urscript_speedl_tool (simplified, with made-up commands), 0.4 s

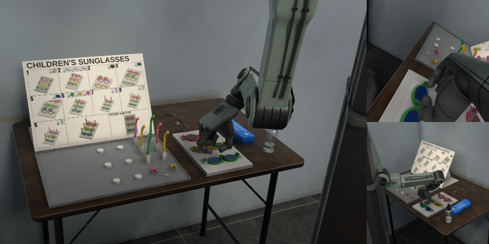R 143 681 1208, 4 100 -9, -94 1 -35, 11, tips 22 35 130, 23 77 130, 8 52 90, -13 48 79. Base. Camera 722, 3 43 90, 100 -6 0

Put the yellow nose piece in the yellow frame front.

speedl(in_tool([0.051, 0.205, -0.011, -0.16, -0.60, -0.03]), a=5)
rq_move(233)
set_thumb([0.000, 0.002, -0.002])
set_index([0.000, 0.000, 0.000])
set_middle([0.000, 0.000, 0.000])
set_ring([0.000, 0.000, 0.000])
set_base([0.000, 0.000, 0.000])
